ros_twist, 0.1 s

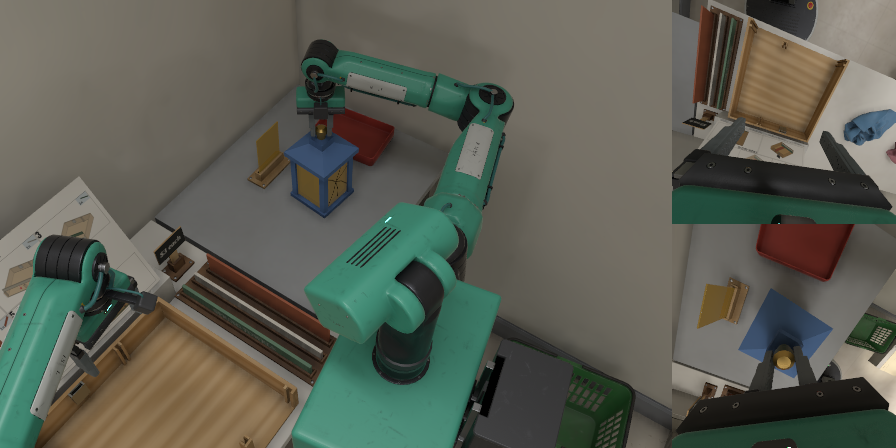R 464 -611 240, 1 -1 -100, -90 -43 0, 28. L 489 109 414, 0 0 -100, 0 100 0, 110. Base. Camera -16 390 1316, 24 -56 -79, -91 -41 1

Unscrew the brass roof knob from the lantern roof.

right_twist: {linear: {x: -0.004, y: -0.003, z: -0.005}, angular: {x: 0.01, y: 0.01, z: 2.02}}
right_gripper: {position: 0.000}
left_twist: {linear: {x: 0.000, y: 0.000, z: 0.000}, angular: {x: 0.00, y: 0.00, z: 0.00}}
left_gripper: {position: 0.110}
cmd_vel: {linear: {x: 0.000, y: 0.000}, angular: {z: 0.00}}
